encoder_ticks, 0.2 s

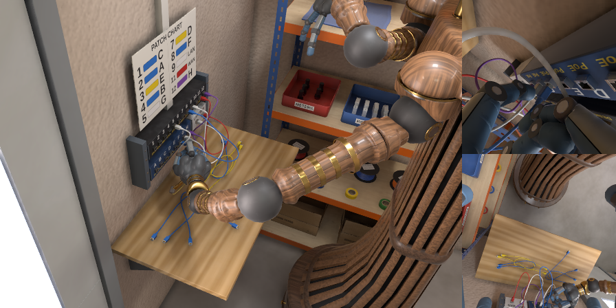R joints -72 103 57 136 -132 -113 -139, 356 -165 592, -19 14 -97, 43 90 5, 195, tips 0 -118 175, 118 0 175, 0 125 171, -125 0 171. L joints 48 77 -134 84 -119 -45 102, 776 121 213, 53 -85 0, 85 53 0, 0, tips 0 -21 149, 20 0 179, 0 24 105, -20 0 179. Torso joints 479. Base. Camera 266 1226 1254, 22 -72 -66, -94 -34 5
1229,3221,2695,3596,547,758,470,195,0,-118,175,118,0,175,0,125,171,-125,0,171,2592,2924,527,3000,694,1533,3211,0,0,-21,149,20,0,179,0,24,105,-20,0,179,479,0,0,2048

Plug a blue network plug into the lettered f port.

1228,3220,2695,3597,547,759,470,195,0,-119,175,118,0,175,0,124,171,-125,0,171,2585,2927,528,2983,649,1524,3254,0,0,-26,141,21,0,179,0,25,111,-20,0,179,480,0,0,2048
